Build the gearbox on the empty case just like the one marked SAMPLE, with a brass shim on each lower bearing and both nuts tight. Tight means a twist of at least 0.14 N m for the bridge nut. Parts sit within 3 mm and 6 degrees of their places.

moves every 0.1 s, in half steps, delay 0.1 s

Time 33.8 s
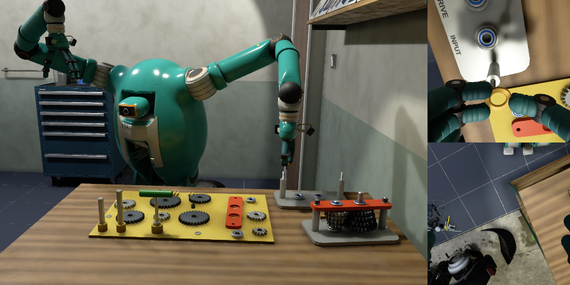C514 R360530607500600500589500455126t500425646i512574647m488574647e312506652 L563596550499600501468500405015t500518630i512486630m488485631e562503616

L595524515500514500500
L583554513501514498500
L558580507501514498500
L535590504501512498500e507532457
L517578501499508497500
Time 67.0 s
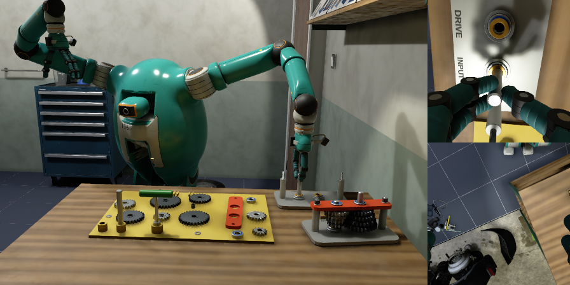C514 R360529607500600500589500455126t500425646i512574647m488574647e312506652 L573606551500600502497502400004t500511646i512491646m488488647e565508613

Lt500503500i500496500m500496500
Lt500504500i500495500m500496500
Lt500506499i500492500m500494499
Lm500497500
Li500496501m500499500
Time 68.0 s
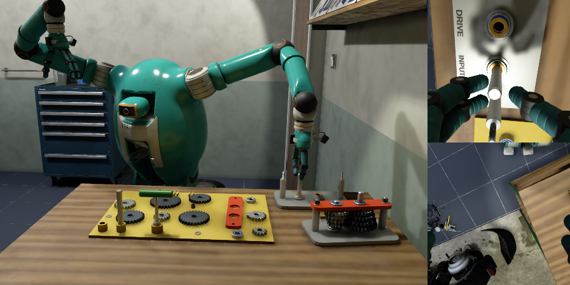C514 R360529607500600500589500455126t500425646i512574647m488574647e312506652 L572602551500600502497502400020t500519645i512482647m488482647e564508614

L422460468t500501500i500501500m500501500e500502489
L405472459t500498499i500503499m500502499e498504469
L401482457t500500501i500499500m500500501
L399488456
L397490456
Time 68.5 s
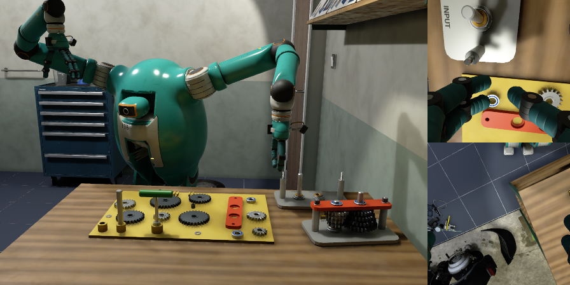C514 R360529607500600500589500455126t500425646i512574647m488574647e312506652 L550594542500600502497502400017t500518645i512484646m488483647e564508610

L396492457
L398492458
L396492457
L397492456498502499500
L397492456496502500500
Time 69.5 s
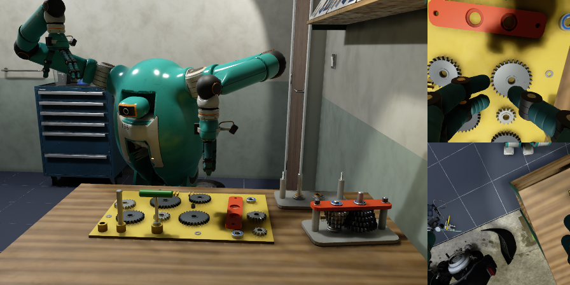C514 R360529607500600500589501455126t500425646i512574647m488574647e312506652 L495590518500600501496501400017t500518646i512483646m488483647e548517571

L398492458
L398492458
L398492458
L398492458
L398494458
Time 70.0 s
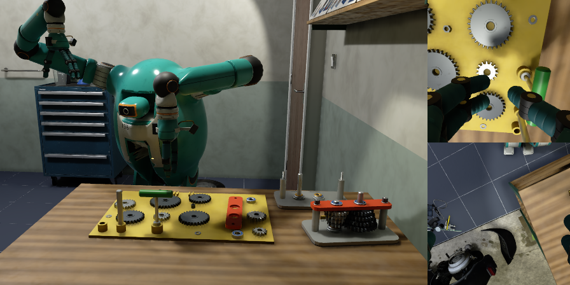C514 R360529607500600500589501455126t500425646i512574647m488574647e312506652 L467587506500600501496501400017t500518646i512483646m488483647e528521553

L398498458e397508462
L400508459e394510469
L406518461
L433532473
L464536483
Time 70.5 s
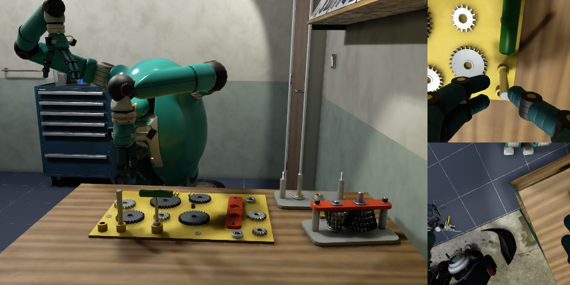C514 R360530607500600500589500455126t500425646i512574647m488574647e312506652 L441590496500600501496501400017t500518646i512483646m488483647e500525543

L486524492
hold
hold
hold
L501516498
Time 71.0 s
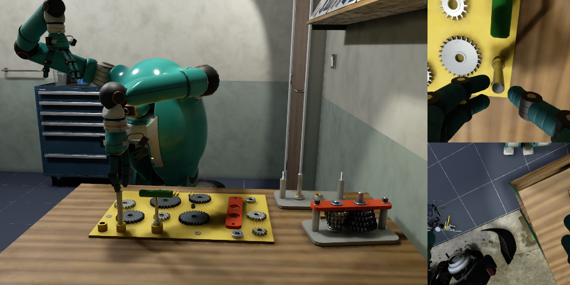C514 R360529607500600500589500455126t500425646i512574647m488574647e312506652 L438594494500600501496501400017t500518646i512483646m488483647e494528542

L502528496
L501530498
L500522500
L499512502
L500504500500502500500
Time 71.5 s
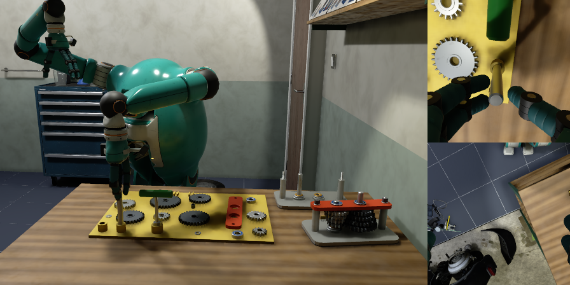C514 R360529607500600500589500455126t500425646i512574647m488574647e312506652 L438600494500600501496501400017t500518646i512483646m488483647e493531542

hold
Lt500495500i500504500m500505499
Lm500506499
Lt500495500i500505500m500506500
Lt500495500i500505500m500505500
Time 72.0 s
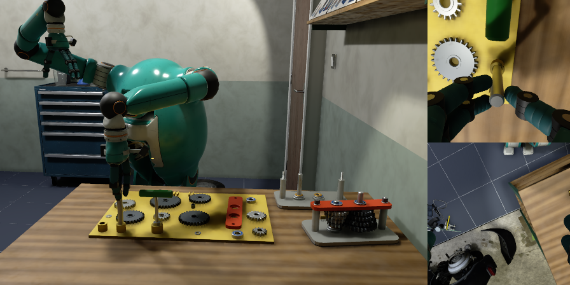C514 R360529607500600500589500455126t500425646i512574647m488574647e312506652 L438600494500600501495501400010t500514646i512486646m488487647e493531542

Lt500499500i500505500m500499500
Li500505500m500499499
Lt500501499i500505500
Lt500497499i500501500m500503499
Lt500493498i500502499m500505499
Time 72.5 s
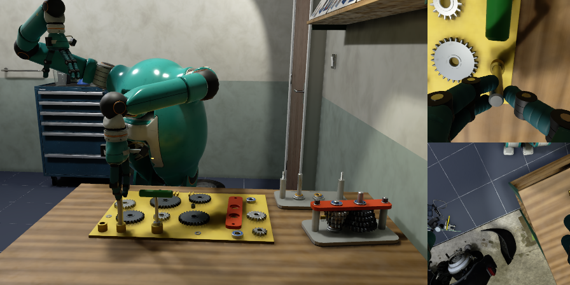C514 R360529607500600500589500455126t500425646i512574647m488574647e312506652 L438600494500600501495501400007t500513646i512492647m488487647e493531542

Lt500494498
hold
Li500502499
hold
Lm500505498
hold
L499498502
L499490502
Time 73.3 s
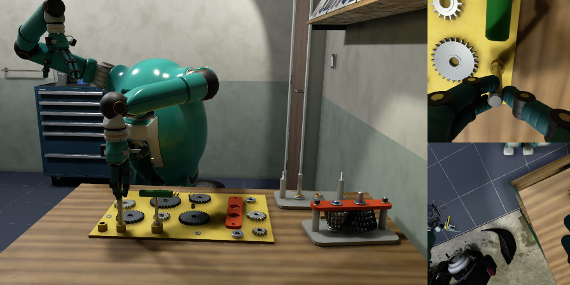C514 R360529607500600500589500455126t500425646i512574647m488574647e312506652 L438600494500600501495501400004t500511645i512493646m488488647e493531542

L500476500
L500452500
L502428501
L509408504m500505498
L518400508t500495498m500506498
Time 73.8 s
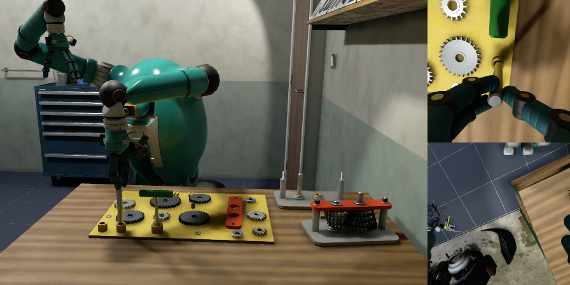C514 R360529607500600500589500455126t500425646i512574647m488574647e312506652 L438590494500600501495501400004t500511645i512493646m488488647e494526543

L533402514i500502499
L551410519
L569426526500498500500
L582448532
L594470534
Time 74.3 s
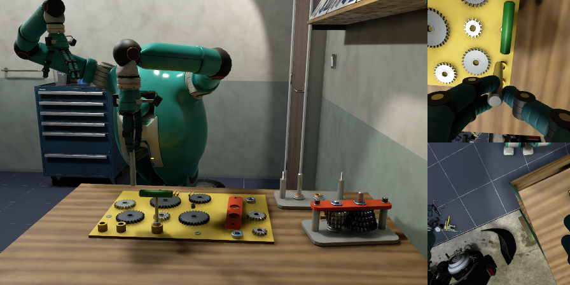C514 R360529607500600500589500455126t500425646i512574647m488574647e312506652 L449566498500600500496500400004t500511645i512493646m488488647e505515546

L600486537
L600500537
L600504537
L600506537
L599506538
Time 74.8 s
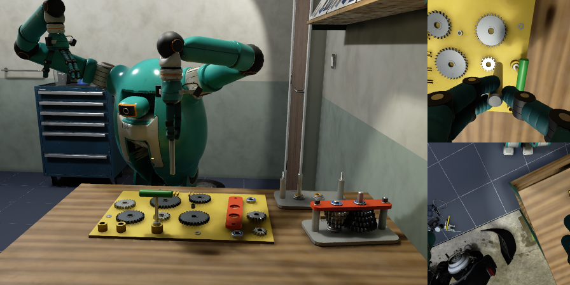C514 R360529607500600500589500455126t500425646i512574647m488574647e312506652 L476562508500600500496500400004t500511645i512493646m488488647e531513557

L601508539
L601508537
L601506537
L601506537
L600506537500498500500
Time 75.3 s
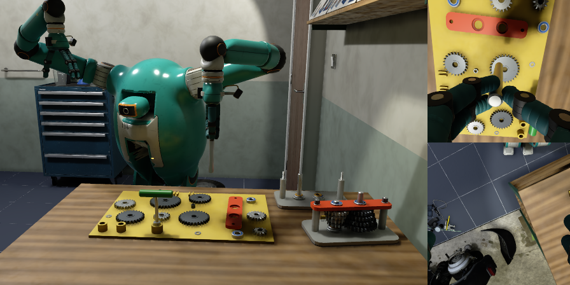C514 R360529607500600500589500455126t500425646i512574647m488574647e312506652 L503564518500600500496500400004t500511645i512493646m488488647e550512575

L599508538i500501500m500507497
L601508539e538500576
L601506537
L600506537
L601506539
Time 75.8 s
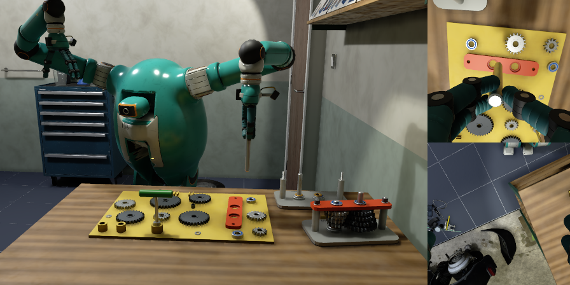C514 R360529607500600500589500455126t500425646i512574647m488574647e312506652 L530566528499600500497500400003t500511645i512493646m488488647e561511596

L601506539
L599506538e513504557
L601508537e511506552
L600508537e507504546
L599512538e505504541
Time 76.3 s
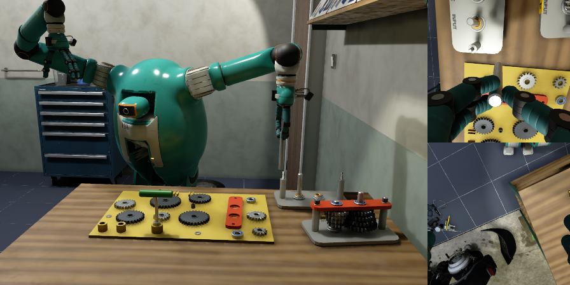C514 R360529607500600500589500455126t500425646i512574647m488574647e312506652 L557568539499600500497500400003t500511645i512493646m488488646e566512613

L597520538e503506534
L593534536
L586548533
L568566524
L548578515e504516500
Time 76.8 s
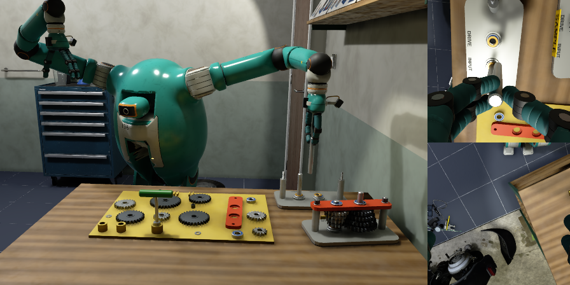C514 R360529607500600500589500455126t500425646i512574647m488574647e312506652 L583576549499600500497500400003t500511645i512493646m488488646e567513621

L525572508e504516495
L507554503e502510494
L499528502e502504496
hold
hold
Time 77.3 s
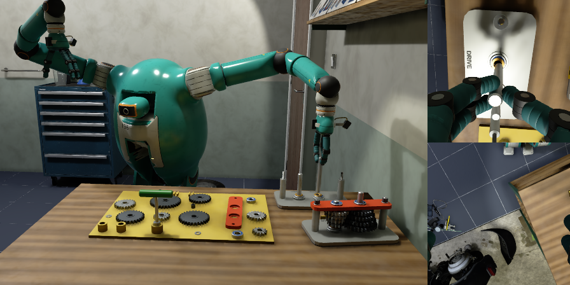C514 R360529607500600500589500455126t500425646i512574647m488574647e312506652 L589592551500600500497500400003t500511645i512493646m488488646e567516620

hold
L500500500
L502502501
L503506503
L501508503
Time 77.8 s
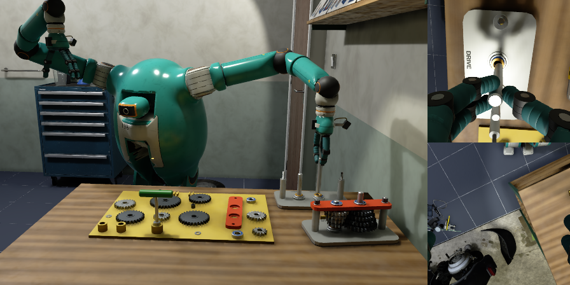C514 R360529607500600500589500455126t500425646i512574647m488574647e312506652 L589592551500600500497500400003t500511645i512493646m488488646e568516620

L500510500
L500510500501500498500
L500510500503498499500
L501510498503498499500
L500510496503500499500
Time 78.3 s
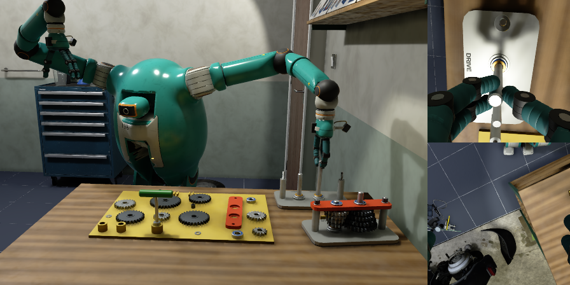C514 R360529607500600500589500455126t500425646i512574647m488574647e312506652 L590595552500600500497500400003t500511645i512493646m488488646e568516619

L499510497
L499510497
L500510500
L500510500
L500510500
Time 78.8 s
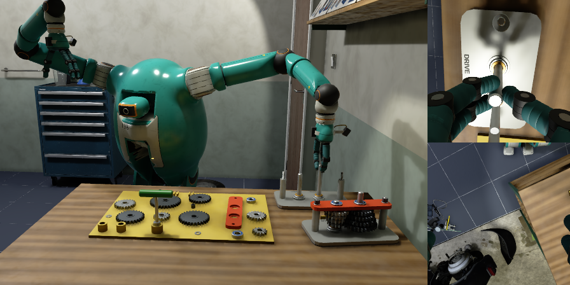C514 R360529607500600500589500455126t500425646i512574647m488574647e312506652 L590598551501600502498502400003t500511645i512493646m488488646e567516617

L498510499
hold
L500502500
hold
hold
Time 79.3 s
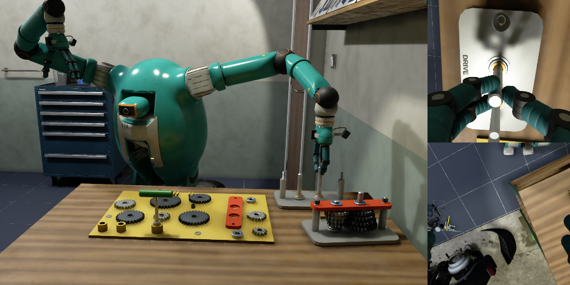C514 R360529607500600500589500455126t500425646i512574647m488574647e312506652 L590600551501600502498502400003t500511645i512493646m488488646e567516616

L500500500
hold
hold
hold
L500500500
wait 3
Li500500499
Lt500498499i500500499m500503499
Lt500501500i500500501m500499500
Lt500502500i500498501m500498500
Lt500503500i500497500m500497500
Lt500504500i500495500m500497500
Lt500506500i500491500m500494500
Lt500504500m500497500
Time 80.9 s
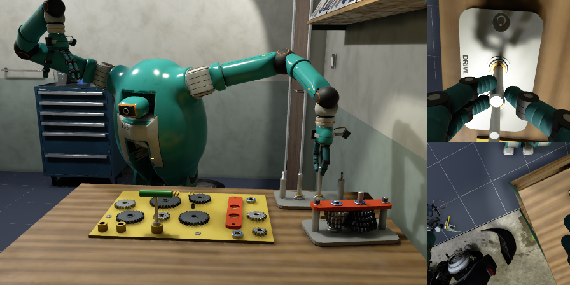C514 R360529607500600500589500455126t500425646i512574647m488574647e312506652 L590600551501600502498502400011t500516645i512489646m488484647e567516616

hold
Lt500501500i500497500
hold
L500484500
L499460497t500501500i500499500m500499500
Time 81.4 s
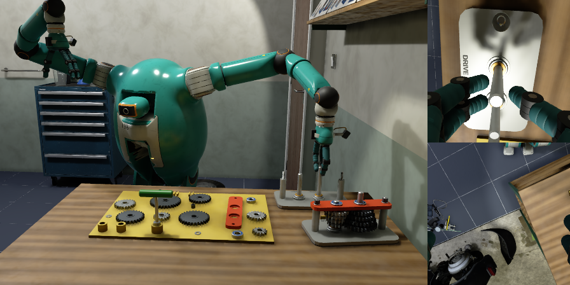C514 R360529607500600500589500455126t500425646i512574647m488574647e312506652 L590600551501600502497502400020t500519646i512482646m488482647e567516616

L480452481502502501500t500509500i500491500m500491500
L454460453502506501500t500514500i500486500m500486500
L436484430500508500500e495500450
L428508423500508500500t500507500e492504436
L426524422500508500500i500497500e486502425
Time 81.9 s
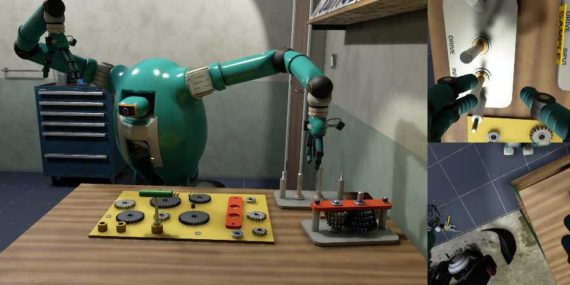C514 R360529607500600500589500455126t500425646i512574647m488574647e312506652 L579591540501600502493502400045t500532646i512470647m488469647e566515611

L426532422500508500500e478502417
L428534423499508502500
L428536423499508502500
L430536424500508500500
L427538425500508500500
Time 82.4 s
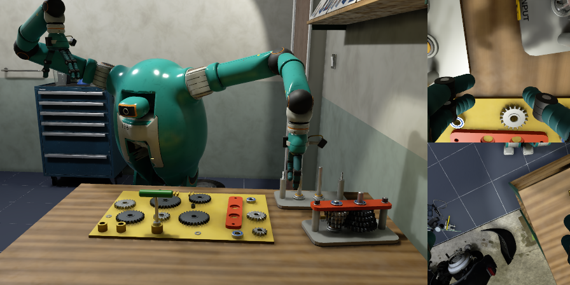C514 R360529607500600500589500455126t500425646i512574647m488574647e312506652 L560601519500600503486503401048t500533646i512468647m488468647e560515589

L427538425498508499500
L428538423498508499500
L429538425498508499500e436522420
L430542428499508502500e430528424
L443540440497508501500
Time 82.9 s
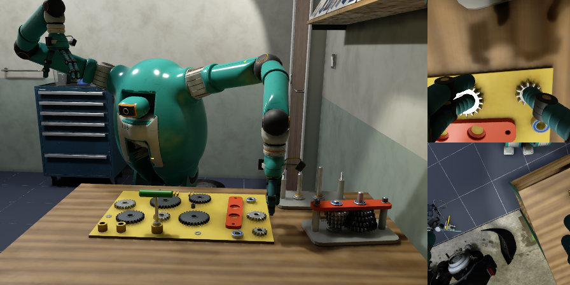C514 R360529607500600500589500455126t500425646i512574647m488574647e312506652 L541611499501600503478503402048t500533646i512468647m488468647e545520566

L461540458
L479524476
L490510492500500500500
hold
L500500500
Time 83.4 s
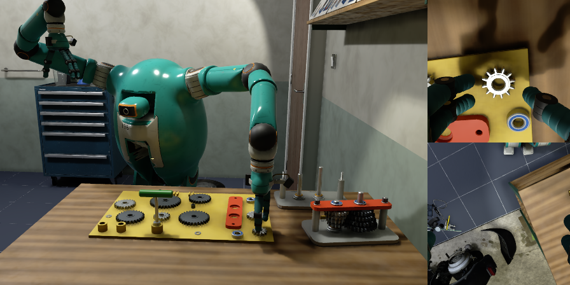C514 R360529607500600500589500455126t500425646i512574647m488574647e312506652 L533618491500600502476502403048t500533646i512468647m488468647e534527556

hold
L502510501
L504522502
L503530503
L501530503
L500520500
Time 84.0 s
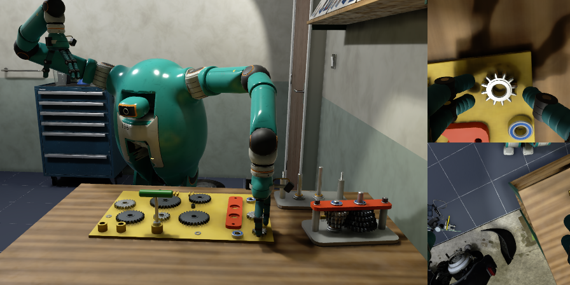C514 R360529607500600500589500455126t500425646i512574647m488574647e312506652 L533622491500600502476502403048t500533646i512468647m488468647e534529556

L500508500
hold
Lt500500501i500501500m500501500
Lt500496500i500505500m500505500
Lt500495500
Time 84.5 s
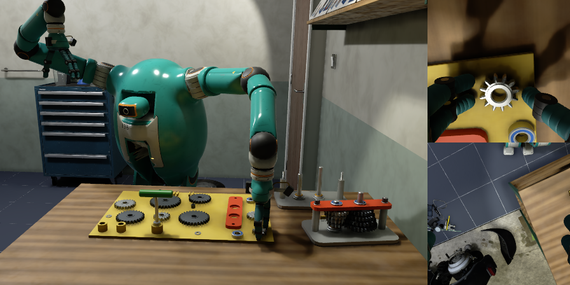C514 R360529607500600500589500455126t500425646i512574647m488574647e312506652 L533624491500600501476501403047t500532645i512468647m488468647e534530555

Lt500495500i500505500m500505500
Lt500495500i500505500m500505500
Lt500495500i500505500m500505500
Lt500495500i500505500m500505500
Lt500495500i500505500m500505500
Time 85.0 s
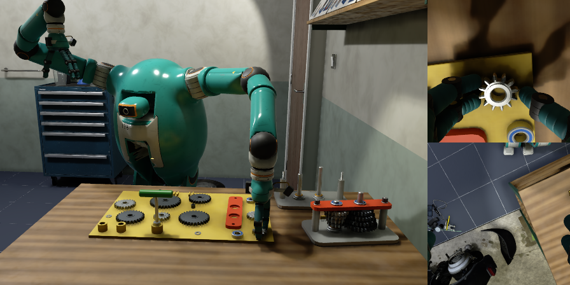C514 R360529607500600500589500455126t500425646i512574647m488574647e312506652 L533624491500600501476501403037t500529646i512475647m488475647e534530555

Lt500499500i500505500m500501500
Lt500497499i500501499m500502499
Lt500493498i500503499m500504499
Lt500488497i500505498m500507498
hold
Li500506498m500507498
L501506503m500508498
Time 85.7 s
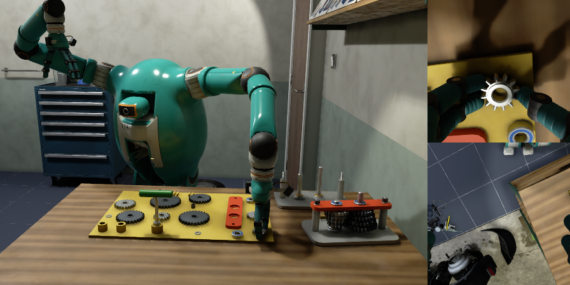C514 R360529607500600500589500455126t500425646i512574647m488574647e312506652 L533624491500600501476501403031t500527645i512479646m488478646e534530555

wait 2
L501496503
L502484505
L510462517500502500500
L520446536500504500500
L534444559500506500500
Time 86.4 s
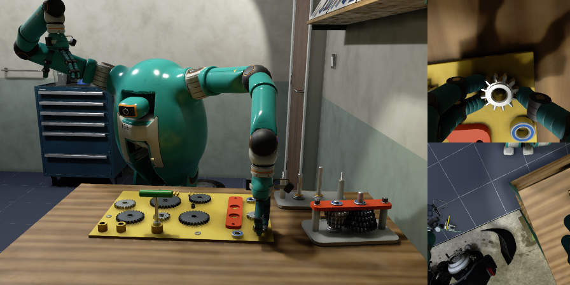C514 R360529607500600500589500455126t500425646i512574647m488574647e312506652 L534621492500600502475502403030t500526645i512479646m488478646e536527557

L540450575502506501500
L546454584503506499500
L547458586501508498500
L548462589502508501500
L548464589502506501500
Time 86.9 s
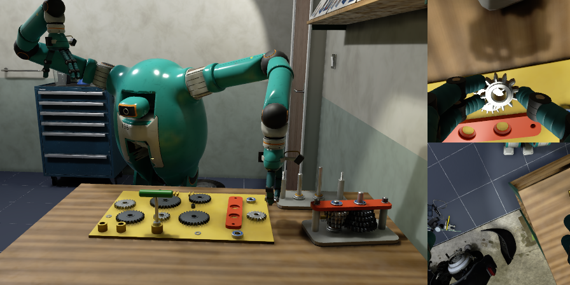C514 R360529607500600500589500455126t500425646i512574647m488574647e312506652 L545607512501600502469502405030t500526645i512479646m488478646e554516578

L546464588502506501500
L548464589503508499500e540502603
L548466589503508499500e534508602
L547470591502508501500
L549478591502506501500
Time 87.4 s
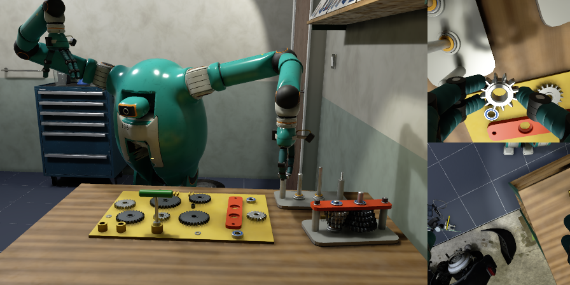C514 R360529607500600500589500455126t500425646i512574647m488574647e312506652 L557597536501600502463502407030t500526645i512479646m488478646e566516605

L547490586502506501500
L533508561e503506560
L520522536e502510531
L507520514
L502508505
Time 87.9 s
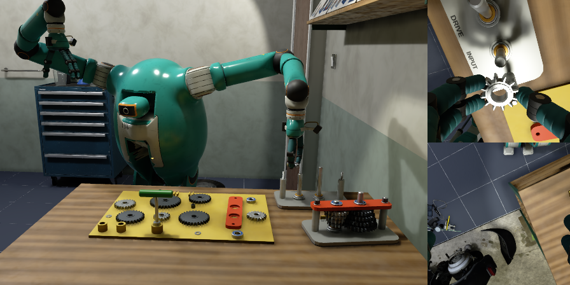C514 R360529608500600500589500455126t500425646i512574647m488574647e312506652 L567596555501600502459502409030t500526645i512479646m488478646e568517625

hold
hold
L512500492500502500500
L522502483
L525508482
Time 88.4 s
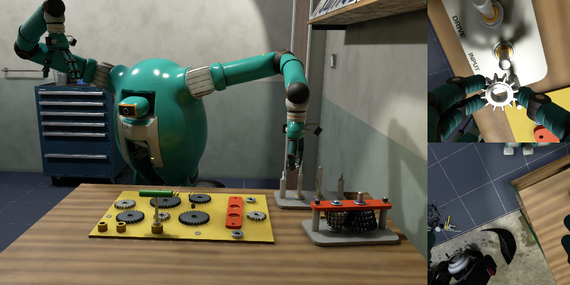C514 R360529607500600500589500455126t500425646i512574647m488574647e312506652 L568597555501600502458503409030t500526645i512479646m488478646e568517625

L521514485
L512516492
L503514497
L500512500
L500510500
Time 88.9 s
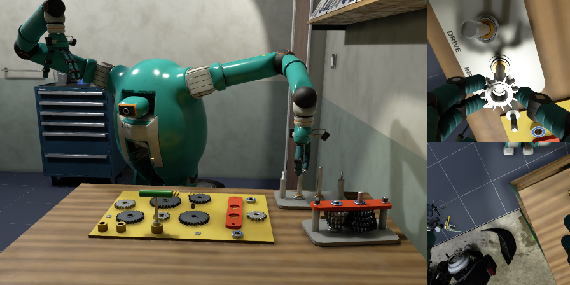C514 R360529607500600500589500455126t500425646i512574647m488574647e312506652 L573600552501600503458503409030t500526645i512479646m488478646e568517620

hold
hold
L500500500
hold
L500504500
L502520501
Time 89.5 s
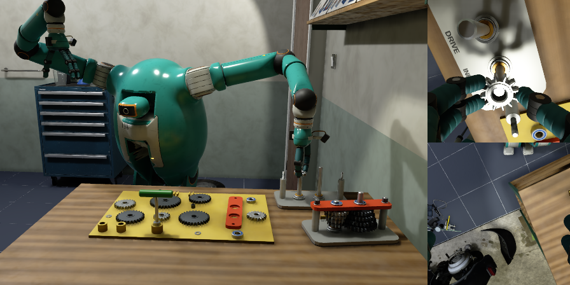C514 R360529607500600500589500455126t500425646i512574647m488574647e312506652 L573602552501600502458503409030t500526645i512479646m488478646e568517620

L502538501e497492481
L500550500e494488472
L499554502e493486465
L499546502
L501532503
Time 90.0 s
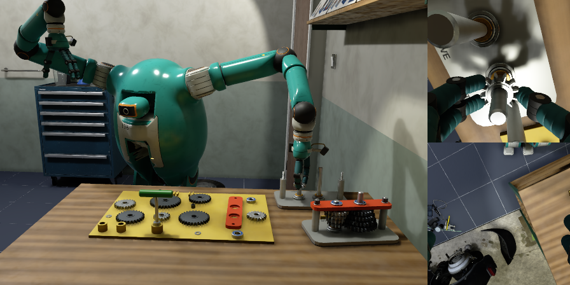C514 R360529607500600500589500455126t500425646i512574647m488574647e312506652 L573614552501600503458503409030t500526645i512479646m488478646e567515614

L500524500
L500520500t500493499i500505499m500506499
L500512500t500498500i500502500m500502500
Lt500501500i500499500m500499500
Lt500502500i500498500m500498500
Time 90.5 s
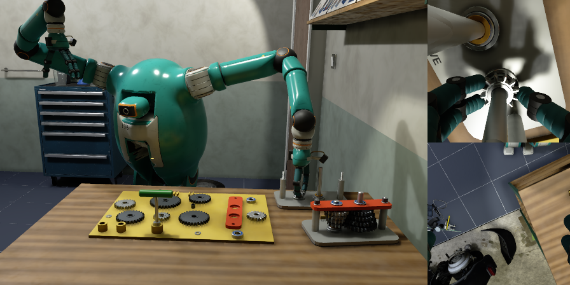C514 R360529607500600500589500455126t500425646i512574647m488574647e312506652 L573619552501600502458502409032t500527646i512479646m488478647e566515610

Lt500503500i500497500m500497500
Lt500504500i500495500m500496500
Lt500504500i500492500m500493500
Lt500501500i500494500m500495500
hold
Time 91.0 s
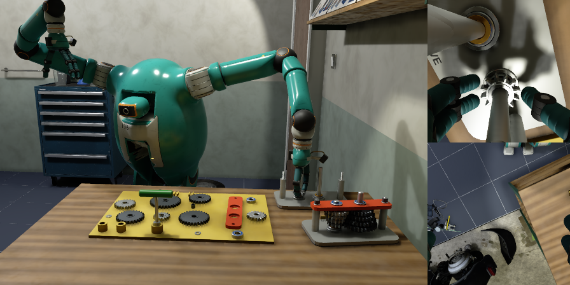C514 R360529607500600500589500455126t500425646i512574647m488574647e312506652 L573619553501600502458503409043t500532646i512472647m488471647e566515610

hold
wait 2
L500474500500498500500
L498444499500494500500
L488420502500482500500
L472408499500472500500t500504500i500496500m500496500e500488541
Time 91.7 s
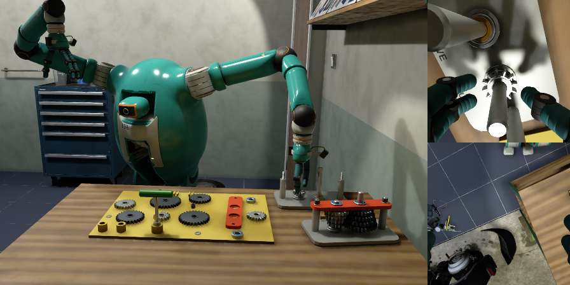C514 R360529607500600500589500455126t500425646i512574647m488574647e312506652 L573613552501600502460502408044t500531646i512470647m488470647e566514613

L448414496500466500500t500512500i500488500m500488500e499490530
L423434492500464500500t500520500i500480500m500480500e497490512
L404464491502464501500t500525500i500475500m500475500e497492492
L394490489502466501500t500521500i500478500m500478500e497496475
L392510490500466500500m500487499
